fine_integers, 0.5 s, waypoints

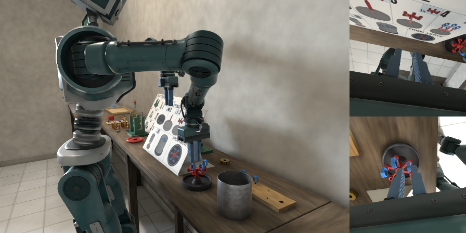R 360 -133 116, 0 0 -100, -93 -37 0, 15. L 315 140 286, 1 0 -100, 30 -95 1, 25. Base. Camera 158 -902 425, 17 97 -19, 98 -18 -2
36043,-13338,11641,25961,-17678,24,1465,31495,13997,28639,30998,4791,88,2499,0,0,0

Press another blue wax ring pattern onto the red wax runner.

43917,-14752,13641,25857,-17817,-2,1965,31462,13996,28619,31020,4778,97,2499,-61,11,-2
